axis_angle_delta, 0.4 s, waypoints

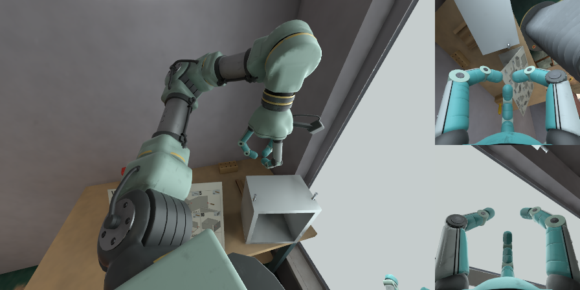R 458 -95 1054, 82 58 0, 1 0 100, 50, tips 0 -33 147, 28 16 147, -28 16 146. L 333 255 1246, 0 4 -100, -34 -94 -3, 19, tips 0 18 132, 15 -9 132, -15 -9 133. Base. Head 57 36. Camera 75 71 1506, 44 68 -59, 84 -55 -1

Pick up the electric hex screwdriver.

right position: -0.3 0.2 0.2; rotation: -0.68 -0.72 -0.14 0.1; gripper: 5.0; thumb: 0.0 0.0 0.0; index: 0.0 0.0 0.0; middle: 0.0 0.1 0.0
left position: -0.3 0.2 0.1; rotation: -0.76 -0.65 0.01 0.2; gripper: 1.9; thumb: 0.0 0.0 -0.1; index: 0.0 0.0 0.0; middle: 0.0 0.0 0.0
base: -2.8 1.1 9.5
head: -0.1 0.0
